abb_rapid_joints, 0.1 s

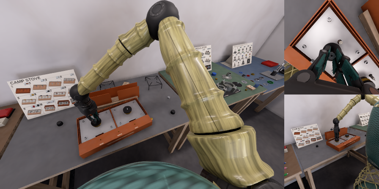R joints 121 4 53 108 -65 -52 -135, 600 151 114, 0 0 -100, 64 -77 1, 18. Torso joints 677. Base. Head -18 43. Camera 129 -26 692, 70 -23 -68, -31 -95 0
MoveAbsJ [120.7,3.9,53.0,107.9,-64.9,-51.7,-135.1], vmax, fine, tool0;
g_MoveTo 17.7;
Set_torso [677.4];
Set_base [0.0,0.0,0.0];
Set_head [-17.9,42.6];

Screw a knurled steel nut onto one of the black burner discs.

MoveAbsJ [120.4,3.7,52.6,107.8,-65.3,-51.3,-134.9], vmax, fine, tool0;
g_MoveTo 9.5;
Set_base [-0.1,0.0,0.0];
